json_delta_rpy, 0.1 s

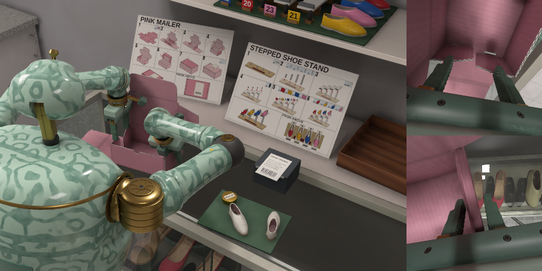R 538 -74 30, 37 -5 -93, 2 -100 7, 30. L 520 121 90, 0 0 -100, -100 -5 0, 65. Base. Camera -617 -700 1105, 73 33 -60, 42 -91 2

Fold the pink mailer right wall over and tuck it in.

{"left": {"grip": 0.60}}
